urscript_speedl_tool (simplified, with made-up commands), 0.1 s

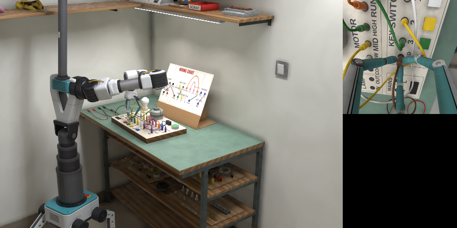R -265 1054 2853, -2 99 14, -99 0 -17, 11, tips 0 -13 199, 9 7 199, -9 6 198. Base. Camera 1935, 0 34 94, 100 0 0

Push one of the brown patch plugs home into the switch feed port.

speedl(in_tool([0.001, -0.004, -0.050, -0.02, 0.39, 0.00]), a=5)
rq_move(228)
set_thumb([0.000, 0.000, 0.000])
set_index([0.000, 0.000, 0.000])
set_middle([0.000, 0.000, 0.000])
set_base([0.000, 0.000, 0.00])
